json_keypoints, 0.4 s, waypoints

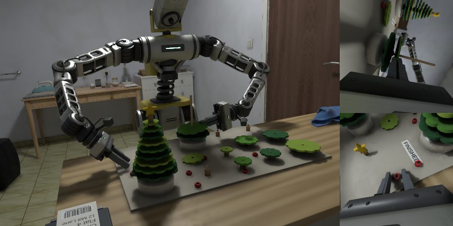R 450 -339 27, 19 68 -71, 97 -26 0, 29. L 397 -8 94, 6 -99 -15, 1 -15 99, 3. Base. Camera 1219 -460 377, -91 34 -24, 37 93 -6
{"right": {"points": [428.0, -420.7, 111.5, 426.6, -332.3, 26.7, 474.0, -345.0, 26.9]}, "left": {"points": [390.0, 110.6, 111.6, 397.4, -9.5, 105.2, 397.2, -6.1, 82.1]}, "base": [0.0, 0.0, 0.000]}

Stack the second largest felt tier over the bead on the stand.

{"right": {"points": [428.2, -420.7, 111.1, 426.8, -332.4, 26.3, 474.1, -345.1, 26.5]}, "left": {"points": [390.1, 110.7, 110.1, 397.5, -9.2, 101.9, 397.4, -6.2, 82.1]}}
